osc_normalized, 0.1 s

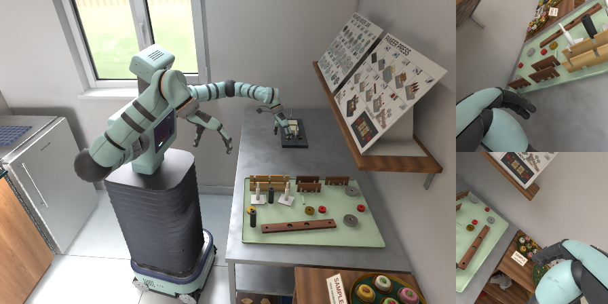R 456 -327 436, 0 0 -100, 100 0 0, 81, tips 13 -10 103, 18 89 104, 3 90 105. L 590 255 139, 0 1 -100, -82 58 0, 65, tips 13 0 105, 20 -78 105, 5 -78 105. Base. Camera 706 -945 874, -26 78 -57, 96 29 -4

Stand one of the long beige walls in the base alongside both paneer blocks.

[0.000, 0.000, 0.000, 0.000, 0.000, 0.000, -1.00, 0.000, 0.000, 0.000, 0.000, 0.000, 0.000, 0.000, 0.000, 0.000, -0.019, -0.121, -0.036, 0.001, -0.001, -0.110, -0.62, 0.000, 0.000, 0.000, 0.000, 0.000, 0.000, 0.000, 0.000, 0.000, 0.000, 0.000, 0.000]
